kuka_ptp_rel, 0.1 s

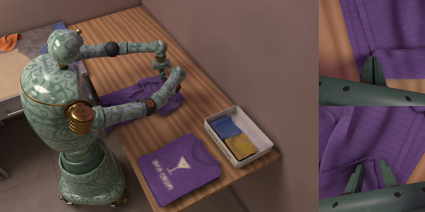R joints 82 3 -66 42 112 -112 -61, 606 -45 825, -17 21 -96, 74 67 1, 36. L joints 83 10 -65 39 111 -106 -53, 644 119 825, -9 -26 -96, -94 35 -1, 2. Torso joints 254. Base. Camera 119 -980 1984, 26 59 -77, 89 -45 -3

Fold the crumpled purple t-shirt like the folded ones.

L: GRIP(0.0)
